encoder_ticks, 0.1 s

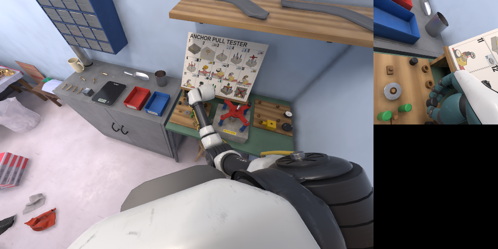R joints 22 1 79 -2 -63 -12, 573 -255 884, 3 -17 -98, 99 15 0, 13, tips 15 34 124, 24 61 125, 6 62 125, -10 40 62, -21 39 56. Torso joints 450. Base. Camera 57 -24 1537, 50 -16 -85, -30 -95 0
2300,2058,2948,2023,1332,1913,13,15,34,124,24,61,125,6,62,125,-10,40,62,-21,39,56,450,0,0,2048

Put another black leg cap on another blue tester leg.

2291,2088,3073,2026,1216,1932,0,16,40,122,23,58,125,6,58,124,-10,41,60,-21,40,54,450,0,0,2048
